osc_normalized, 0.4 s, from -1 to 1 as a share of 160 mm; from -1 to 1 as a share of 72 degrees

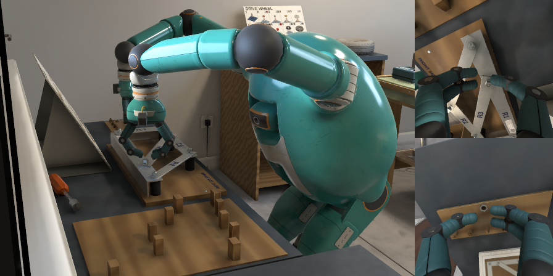R 436 -418 20, 0 0 -100, 14 99 0, 19, tips 0 -19 129, 12 17 131, -12 18 131. L 518 115 82, -1 -1 -100, 90 -43 0, 20, tips 0 19 129, 12 -18 130, -12 -17 131. Base. Camera 830 1262 504, -36 -88 -30, -93 37 1

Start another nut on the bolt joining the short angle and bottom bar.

[0.000, 0.000, 0.000, 0.000, 0.000, 0.000, 0.71, 0.000, 0.000, 0.000, 0.000, 0.000, 0.000, 0.000, 0.000, 0.000, 0.003, -0.097, -0.019, 0.008, 0.002, 0.550, 0.69, 0.000, 0.000, 0.000, 0.000, 0.000, 0.000, 0.000, 0.000, 0.000, 0.000, 0.000, 0.000]
